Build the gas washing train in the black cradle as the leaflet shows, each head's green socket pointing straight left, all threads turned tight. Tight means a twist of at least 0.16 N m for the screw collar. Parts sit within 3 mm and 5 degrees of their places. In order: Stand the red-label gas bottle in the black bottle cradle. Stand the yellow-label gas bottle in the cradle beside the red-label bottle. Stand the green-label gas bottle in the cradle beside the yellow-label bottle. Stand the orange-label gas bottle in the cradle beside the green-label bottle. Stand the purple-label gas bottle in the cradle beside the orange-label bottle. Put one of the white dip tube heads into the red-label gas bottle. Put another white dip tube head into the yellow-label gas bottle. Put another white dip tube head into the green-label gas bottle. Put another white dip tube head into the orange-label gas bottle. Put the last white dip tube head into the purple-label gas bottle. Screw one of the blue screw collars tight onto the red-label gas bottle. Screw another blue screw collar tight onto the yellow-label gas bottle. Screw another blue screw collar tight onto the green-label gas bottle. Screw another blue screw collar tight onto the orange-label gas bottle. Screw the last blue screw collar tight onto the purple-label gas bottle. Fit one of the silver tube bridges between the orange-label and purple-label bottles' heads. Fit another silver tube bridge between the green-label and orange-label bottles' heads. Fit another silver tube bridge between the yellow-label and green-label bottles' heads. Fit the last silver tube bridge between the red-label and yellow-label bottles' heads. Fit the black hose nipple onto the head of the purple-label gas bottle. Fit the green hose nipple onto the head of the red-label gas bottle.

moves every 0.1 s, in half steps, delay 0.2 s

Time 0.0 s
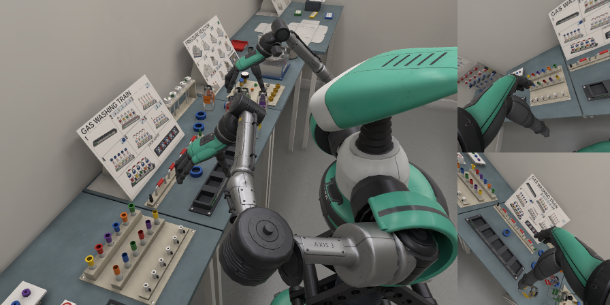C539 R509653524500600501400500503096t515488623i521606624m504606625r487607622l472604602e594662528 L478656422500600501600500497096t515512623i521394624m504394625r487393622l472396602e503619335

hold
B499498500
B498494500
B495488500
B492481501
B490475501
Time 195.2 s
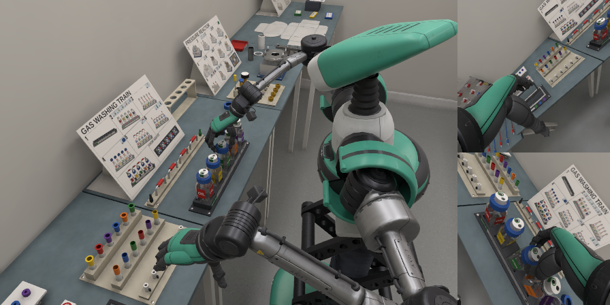C539 R489700505501600499400501503041t514519624i524575625m505575625r490542556l478542551e571638567 L476656351500600500586500449096t515512623i521394624m504394625r487393622l472396602e568643314

R499502496501610498500e394488456
R499500496501610498500e393480444
R500500498501598498500
R501500498501578498500e433492453
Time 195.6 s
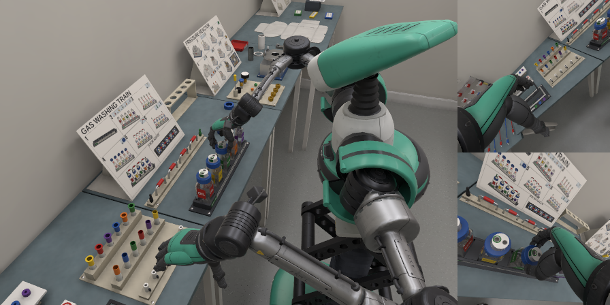C539 R488701505500600498429501570041t514519624i524575625m505575625r490542556l478542551e552636559 L476656351500600500586500449096t515512623i521394624m504394625r487393622l472396602e568643314

R502500500501564498500
R502500500501560498500e455488460
R500500498501558498500e462474462
R500500498500558498500e465464459
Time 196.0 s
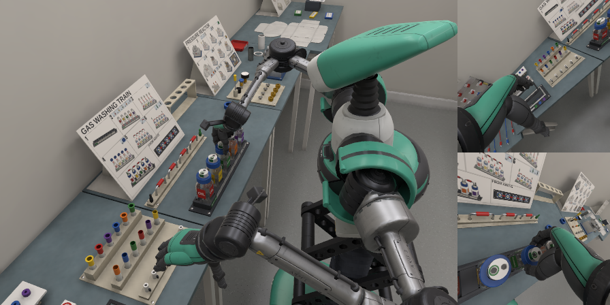C539 R488701505500600499471501596041t514519624i524574625m505575625r490542556l478542551e541635551 L476656351500600500586500449096t515512623i521394624m504394625r487393622l472396602e568644314

R500500500500558498500e470466460
R500500500500560500500t507531491m500484495e474464461
R500500500500550500500
R502500500500536500500t510531491e487492482
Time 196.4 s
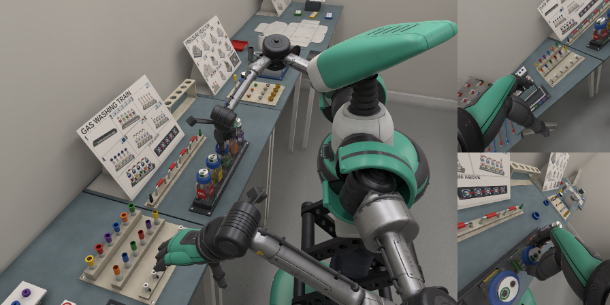C539 R488701505501600500511500599040t510520624i524574625m506576625r490542556l478542551e534628543 L476656351500600500586500449096t515512623i521394624m504394625r487393622l472396602e568644314

R502500500500524498500
R502500500500520498500t512531491m499483495
R502500500500496500500
Rt515531491
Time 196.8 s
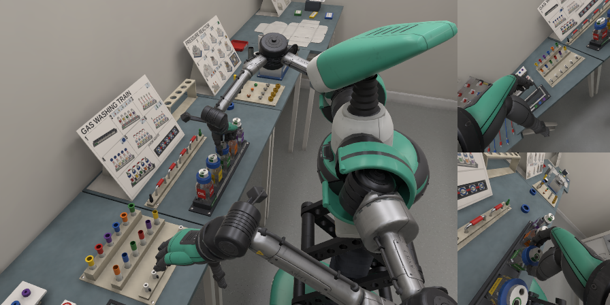C539 R488701505501600500530500595040t508520624i525573625m507576625r490542556l478542551e532627540 L476656351500600500586500449096t515512623i521394624m504394625r487393622l472396602e568644314

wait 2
R500500500t514532490
Rt511523495i497489498m499488497
Rt503507499i499497499m500496499
Rt500499500i500501500m500501500
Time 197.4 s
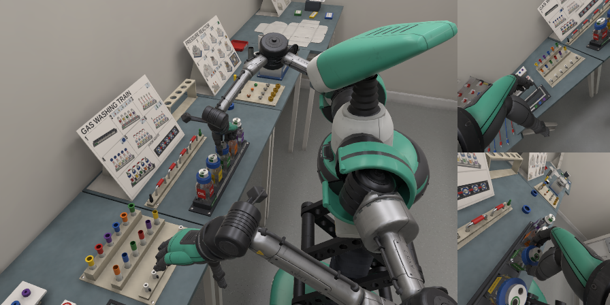C539 R488701505501600500524500597041t510519624i525574625m506576625r490542556l478542551e533627540 L476656351500600500586500449096t515512623i521394624m504394625r487393622l472396602e568644314

Rt500499500i500501500m500501500
Rt501498500i500502500m500502500
Rt501498500i500502500m500502500
Rt502493500i499506500m500506500r500499502l500499501
Rt503492500i499509500m500507500r500499504
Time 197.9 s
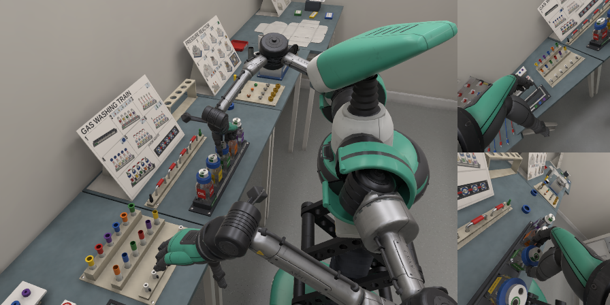C539 R488701505501600500525500597046t510516624i525577625m506579626r490542556l478542551e533627540 L476656351500600500586500449096t515512623i521394624m504394625r487393622l472396602e568644314

Rt503494500i499507500m500504500l501498505
Rt503498500i499502500r500499506l500500504
R500492502500498500500t502498500i499501500m500501500r500499505l500499503
R501468504500490500500i499502500m500502499r500499505l500500502e512464499 Le500500500
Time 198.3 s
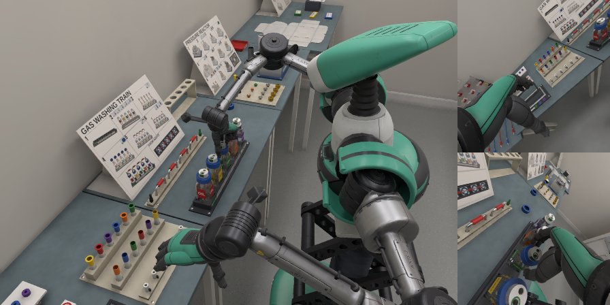C539 R488701505501600500525500597060t513509624i524584625m506584626r490541561l479540555e533627540 L476656351500600500586500449096t515512623i521394624m504394625r487393622l472396602e568644314

R501442512500476502500t501498500i500502500r500500502e526442506
R500424533500454502500m500501500r500500502l501500502
R503426561500436500500
R501452586500424500500l500500502
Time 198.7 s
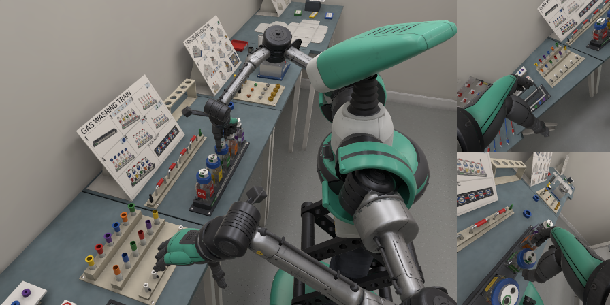C539 R488692508500600500509500600063t515508624i524586625m506586625r490540565l478540557e538619543 L476656351500600500586500449096t515512623i521394624m504394625r487393622l472396602e568644314

R503482602500418500500
R503506611500416500500
R504514614500416500500
R504520614502416500500l501499500
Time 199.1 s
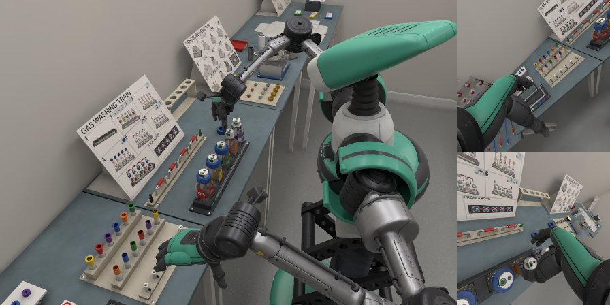C539 R488686526500600499455501590063t515507624i524586625m506586625r490540566l478540559e561622561 L476656351500600500586500449096t515512623i521394624m504394625r487393622l472396602e568644314

R504520614502416501500
R504522614500416502500
R504522614498418500500
R504526606498422500500
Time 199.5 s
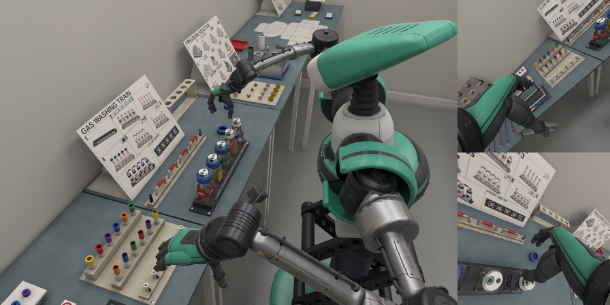C539 R488689548501600500413501550063t515507624i524586625m506586625r490540566l479539559e588638569 L476656351500600500586500449096t515512623i521394624m504394625r487393622l472396602e568644314

R504530598500426502500
R502552584500430502500
R502576567500434502500
R502600541500446502500
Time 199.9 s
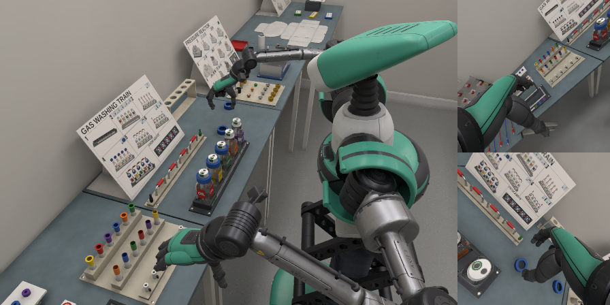C539 R489696568501600499400501501063t515507624i524586625m506586625r490540566l479539559e596644569 L476656351500600500586500449096t515512623i521394624m504394625r487393622l472396602e568644314

R500608518501460504500
R501594504500476502500
R500570500502486501500
R500538498502492501500e485510498
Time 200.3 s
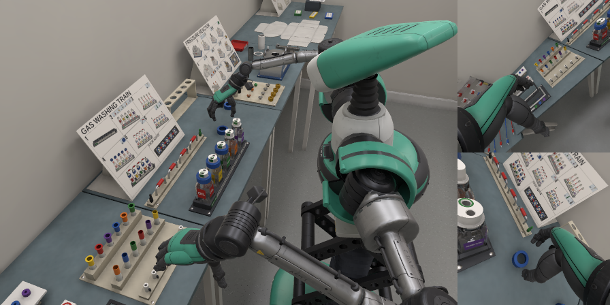C539 R489716573500600499404500472063t515507624i524586625m506586625r490540566l479539559e590643569 L476656351500600500586500449096t515512623i521394624m504394625r487393622l472396602e568644314

hold
R502502500
hold
hold
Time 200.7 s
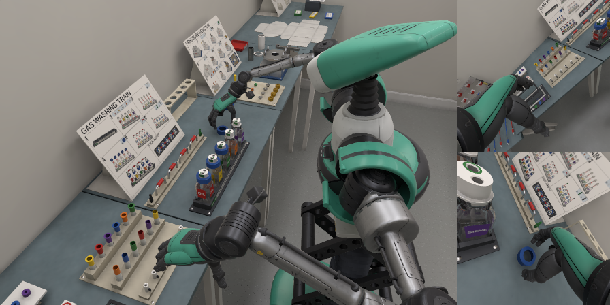C539 R489721573500600500405500468063t515507624i524586625m506586625r490540566l479539559e588644569 L476656351500600500586500449096t515512623i521394624m504394625r487393622l472396602e568644314

R496514499t500503500i500498500m500498500
R491528498498498499500m500499500
R494534499t500510500i500495500m500496499r500500498l500501499
R496528501t500501500i500499500m500499500r500500499l500500501
R500516500t500508500i500496500m500495500l500500499
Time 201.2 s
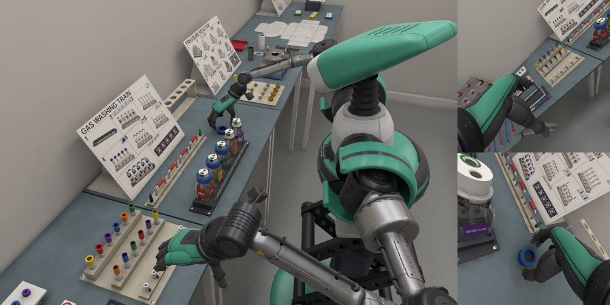C539 R488725573500600499405500468060t515510624i524584625m506585625r490540566l479539559e585644569 L476656351500600500586500449096t515512623i521394624m504394625r487393622l472396602e568644314

Rt500498500i500499500m500499500r500500501l500500501
Rm500499500
Rt500501500i500497500m500498500
Rt500505500i500495500m500495500
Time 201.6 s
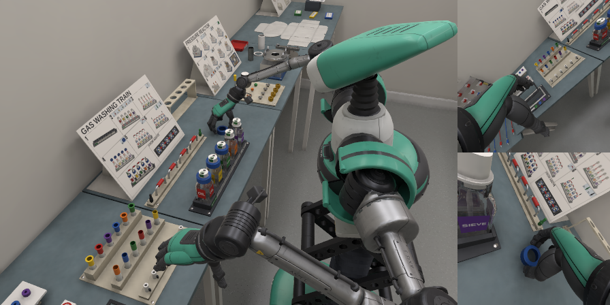C539 R488728573500600499405500467051t515515624i524581625m506581625r490540566l479539559e584645569 L476656351500600500586500449096t515512623i521394624m504394625r487393622l472396602e568644314

Rt500505500i500495500 L500500500
Rt500504500i500495500m500495500
Rt500499500i499500500m500495500
Rt500503500i500499500m500499500
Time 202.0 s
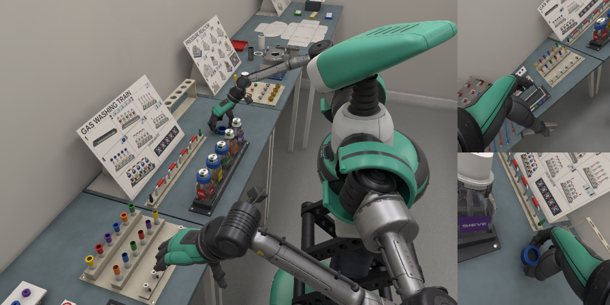C539 R488728573500600499405500467045t515517624i524576625m506577625r490540566l479539560e584645569 L476656351500600500586500449096t515512623i521394624m504394625r487393622l472396602e568644314

Rt501512498i499496499m500497499r500500498l500500498
Rt501520497i499491499m500494498r500500497
Rt501520496i499490498m500491497l501500497
Rt501520496i499489498m500489497r500500497
Ri499488498r500500497l501501497
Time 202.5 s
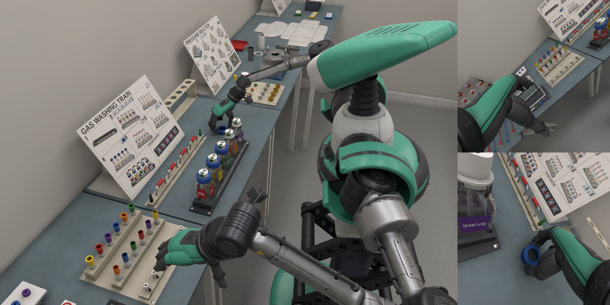C539 R488728573500600499405500468042t515519624i523576625m506577625r490540564l479539558e584645569 L476656351500600500586500449096t515512623i521394624m504394625r487393622l472396602e568644314

Rt502520496r500500497
Rr500500497l500500498
Ri499490499r500500497l500500498
R500484500500496500500
R500458500500488500500r500501498l500501498
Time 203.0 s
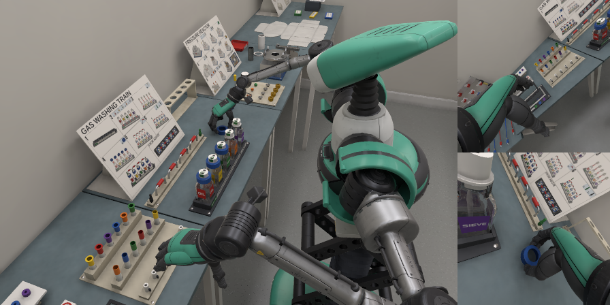C539 R488728573500600499405500468042t515519624i524575625m507576625r490540560l479540554e584645569 L476656351500600500586500449096t515512623i521394624m504394625r487393622l472396602e568644314

R500426500500476502500
R501400496500462500500
R499392486500448500500r499501499l500501499
R495404470500432500500
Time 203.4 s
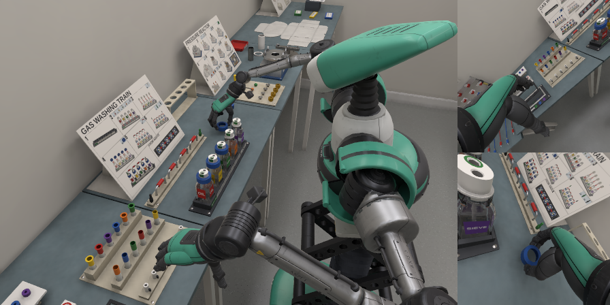C539 R488718573500600499410499457042t515519624i524575626m507576625r491541558l479541552e586643569 L476656351500600500586500449096t515512623i521394624m504394625r487393622l472396602e568644314

R493426454500422500500e445476495
R490448443500416500500r500501499
R491462436500414500500
R492474434500414498500
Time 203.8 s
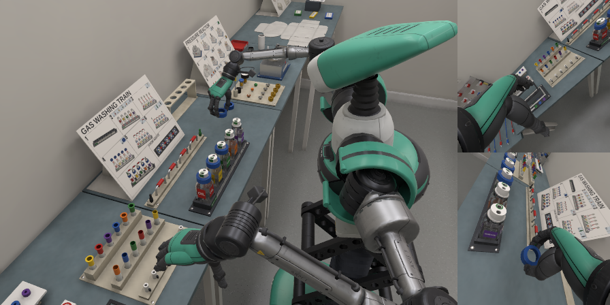C539 R487700567500600500439499421042t515519624i524575626m507576625r490541557l478542551e577639568 L476656351500600500586500449096t515512623i521394624m504394625r487393622l472396602e568644314

R494480434500416498500
R498482435500418498500e430486474
R503482435500418500500e434484473
R507480436500416500500e446486472
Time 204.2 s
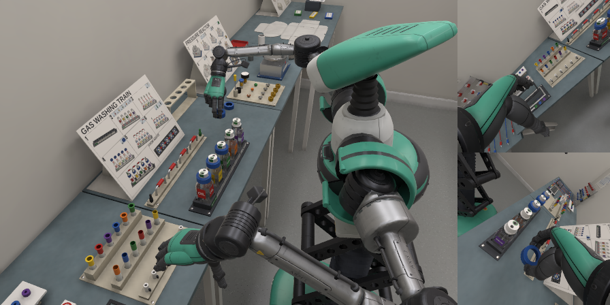C539 R486695554500600499493499400042t515519624i524575626m507576625r490542556l478542551e562637564 L476656351500600500586500449096t515512623i521394624m504394625r487393622l472396602e568644314

R513480435500416500500e450488473
R519482436500418498500e459488475
R524480438500418498500e466486478
R526482440500418500500e470486481
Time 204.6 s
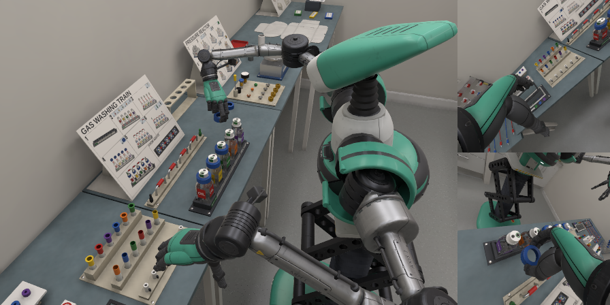C539 R488691541500600500549500413042t515519624i524575626m507576625r490542556l478542551e552634559 L476656351500600500586500449096t515512623i521394624m504394625r487393622l472396602e568644314

R528482439500418500500e475484481
R528482439500418500500e479484482
R523496451500432498500e482488484
R514518472500456498500
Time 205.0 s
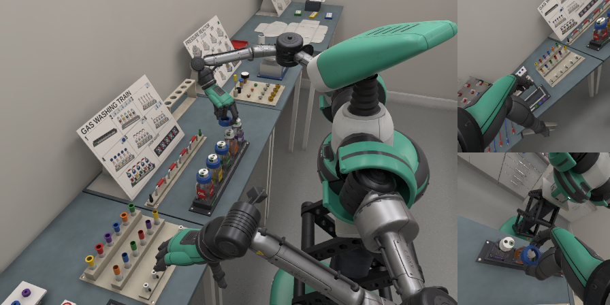C539 R493688529500600499589500454042t515519624i524575626m507576625r490542556l478542551e547631555 L476656351500600500586500449096t515512623i521394624m504394625r487393622l472396602e568644314

R506528490500478498500
hold
R500504500
hold
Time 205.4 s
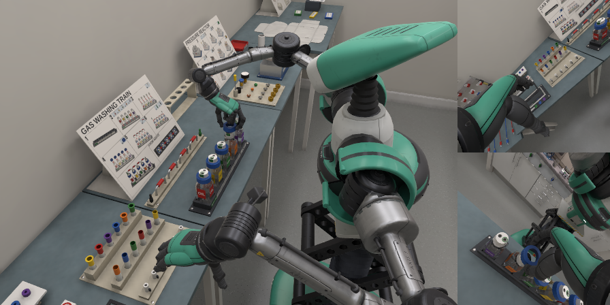C539 R495691524501600499598499481042t515519624i524575626m507576625r490542556l478542551e545632554 L476656351500600500586500449096t515512623i521394624m504394625r487393622l472396602e568644314

hold
hold
hold
hold
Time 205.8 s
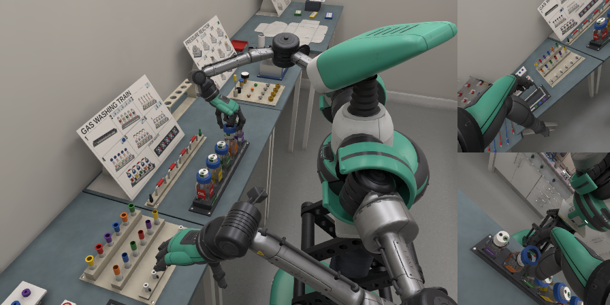C539 R495691524501600499598499481042t515519624i524575626m507576625r490542556l478542551e545632554 L476656351500600500586500449096t515512623i521394624m504394625r487393622l472396602e568644314

R499504502502500501500
R497508503504500501500
R498512500504500501500
R498512500
R500512502
R500512502
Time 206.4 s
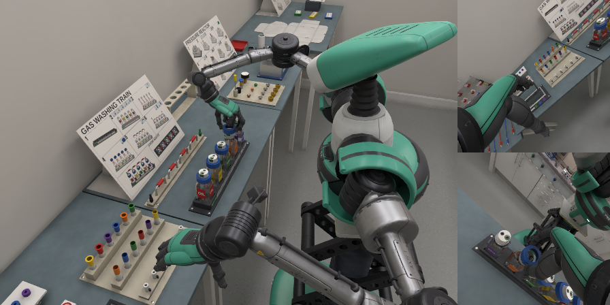C539 R495693524500600502598500481042t515519624i524575626m507576625r490542556l478542551e544632553 L476656351500600500586500449096t515512623i521394624m504394625r487393622l472396602e568644314

R502512500
R500510500
R500510500
R500512500
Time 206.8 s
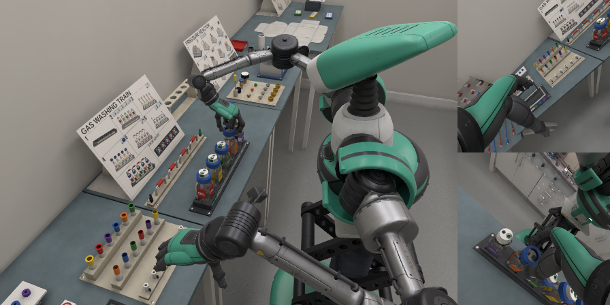C539 R495695524500600502598500481042t515519624i524575626m507576625r490542556l478542551e544633553 L476656351500600500586500449096t515512623i521394624m504394625r487393622l472396602e568644314

R500512500
R500512500
R500512500t503520496i499489498m499491498r500501499
R502512500
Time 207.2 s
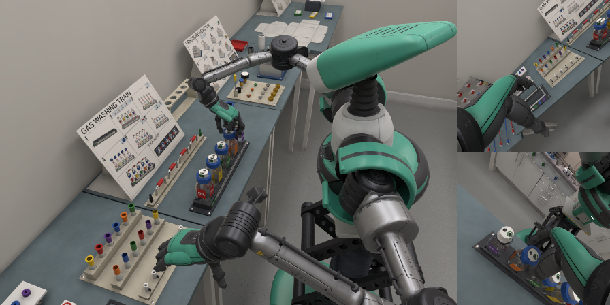C539 R495698524500600502598500481042t515519624i524575626m507576625r490542556l478542551e544634553 L476656351500600500586500449096t515512623i521394624m504394625r487393622l472396602e568644314

R500510500
R500508500
R500498500
hold
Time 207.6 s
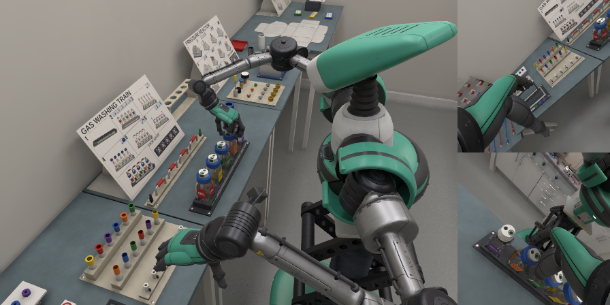C539 R495699524500600502598500481042t516518624i524575625m506576625r490543556l478542551e544635553 L476656351500600500586500449096t515512623i521394624m504394625r487393622l472396602e568644314

hold
hold
hold
hold
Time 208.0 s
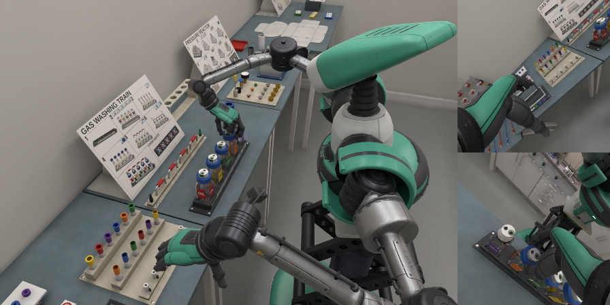C539 R495699524500600502598500481042t516518624i524575625m506576625r490543556l478542551e544635553 L476656351500600500586500449096t515512623i521394624m504394625r487393622l472396602e568644314

R500500502500542502500t502529492i498485497m500487497
R500500502500586502500t503531491i498484496m500486496
R500500502500610502500t503532490i498483496m500485496e559508539
R500500502499614502500m500484496
R500500502499614502500e583504543
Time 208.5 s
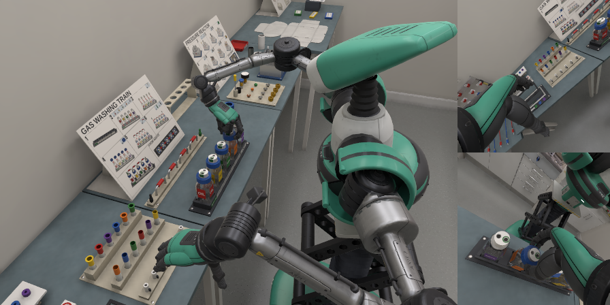C539 R495699524501600502580501439041t515519624i524575625m506576625r490543556l478542551e550637558 L476656351500600500586500449096t515512623i521394624m504394625r487393622l472396602e568644314

R500500502500614502500
R500500502501614504500
R500500502501614504500
R500500502501614504500
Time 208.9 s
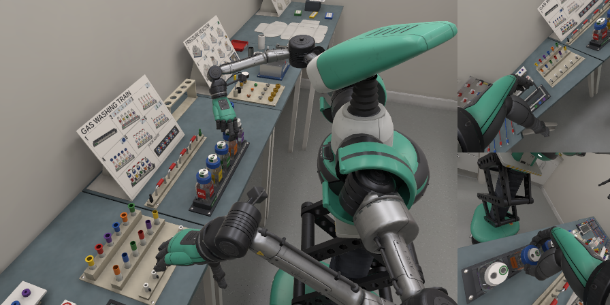C539 R495699524501600502514502401041t515519624i524575625m507576625r490543556l478542551e567638566 L476656351500600500586500449096t515512623i521394624m504394625r487393622l472396602e568644314

R500500502500614502500
R500500502501610504500
R500500502501606504500
R500500500501602504500
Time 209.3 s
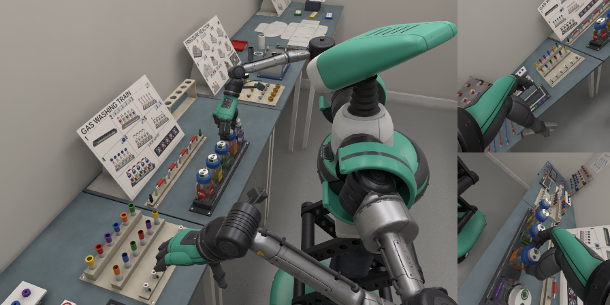C539 R495699524501600502441502419041t515520624i524575625m507576625r490543556l478542551e585642569 L476656351500600500586500449096t515512623i521394624m504394625r487393622l472396602e568644314

R500500500500598502500
R502500500502596501500
R500502500502596501500
R500502500500600502500e460484504
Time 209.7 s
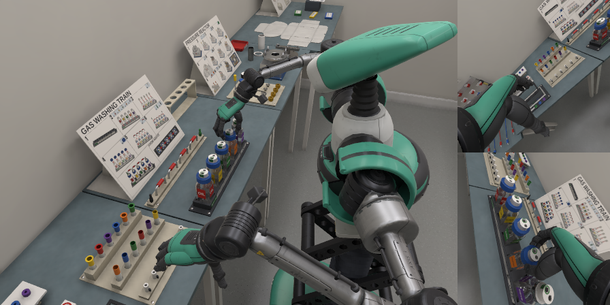C539 R495699524501600502404501474041t515519624i524575625m507576626r490543556l478542551e593643569 L476656351500600500586500449096t515512623i521394624m504394625r487393622l472396602e568644314

R500502500500606502500
R500502500500610502500
R500502498500612502500e382468482
R498502499502614501500
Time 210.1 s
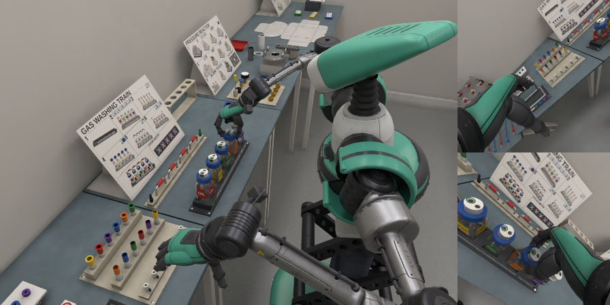C539 R496699523500600501410500543041t515519624i524575625m507576626r490543556l478542551e582640569 L476656351500600500586500449096t515512623i521394624m504394625r487393622l472396602e568644314

R498502500502614500500
R500502500500614500500e388488455
R500502500500612500500e404486454
R500502500500612500500e415466447
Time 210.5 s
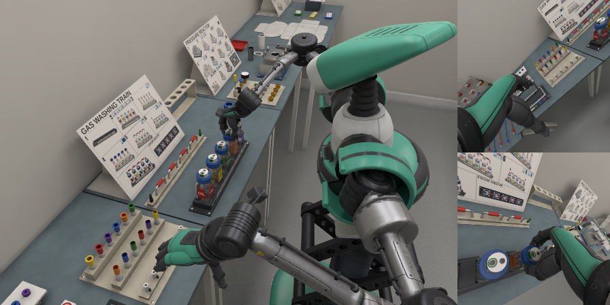C539 R495700524500600501466499594041t515519624i524575625m507576626r490543556l478542551e559635562 L476656351500600500586500449096t515512623i521394624m504394625r487393622l472396602e568644314

R500502500500612500500m499484495e426448442
R500500502502604500500t502523495i499488498m499488497e444450450
R500500502502566500500t501507499i500496499m500497499
R500500502500526500500t500499500i500501500m500501500
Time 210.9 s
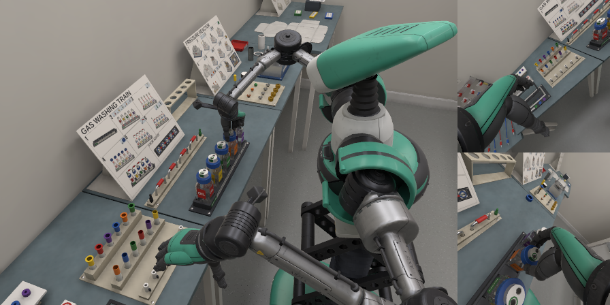C539 R495700524500600502540498592041t515519624i524575625m506576626r490543556l478542551e544627552 L476656351500600500586500449096t515512623i521394624m504394625r487393622l472396602e568644314

Rt500499500i500502500m500502500
Rt500499500i500502500m500502500
Rt500499500i500503500m500502500
Rt500494500i500506500m500505500r500499502l500499501
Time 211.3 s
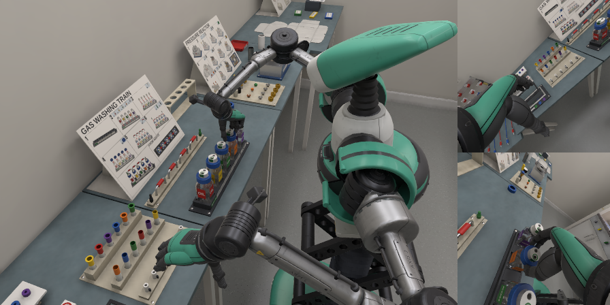C539 R495700524501600502551498586046t515516624i524577625m506578626r490543556l478542551e543627551 L476656351500600500586500449096t515512623i521394624m504394625r487393622l472396602e568644314

Rt500493500r500498504
R500500500t500495500i500502500m500503500l500498505
Rt500499500r500499506l500499504
Rt500501500
